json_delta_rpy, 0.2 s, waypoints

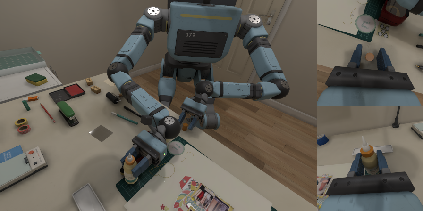R 854 -299 87, 77 -62 -14, -63 -78 0, 34. L 621 -113 34, 65 -45 -61, -56 -83 0, 40. Camera 1094 -244 493, -79 2 -61, -2 100 6

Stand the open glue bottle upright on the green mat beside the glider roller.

{"right": {"position": {"x": 2.9, "y": -0.8, "z": -10.7}, "rotation": {"roll": -0.3, "pitch": -0.1, "yaw": -1.5}, "grip": 0.26}, "left": {"position": {"x": -7.7, "y": 5.2, "z": 17.4}}}
